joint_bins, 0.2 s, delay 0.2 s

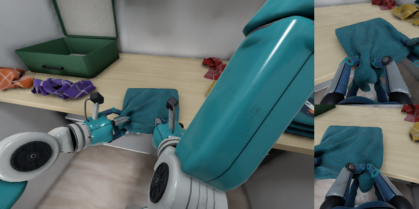R joints 84 -4 -128 102 -160 94 105, 376 -2 816, 86 9 -50, -27 -74 -61, 7, tips 0 -7 121, 5 0 127, 0 13 126, -14 0 123. L joints -20 2 -18 116 -157 39 -75, 385 130 811, 76 -44 -47, -6 -78 62, 8, tips 0 13 120, 12 0 121, 0 -9 124, -8 0 124. Torso joints 492. Base. Head 5 42. Camera 159 7 1092, 74 7 -67, 9 -100 0

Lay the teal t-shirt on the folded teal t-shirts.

130 130 130 131 129 127 127 0 128 128 128 128 128 128 128 128 128 128 128 128 128 127 129 131 126 134 130 0 128 128 128 128 128 128 128 128 128 128 128 128 128 128 128 128 128 128
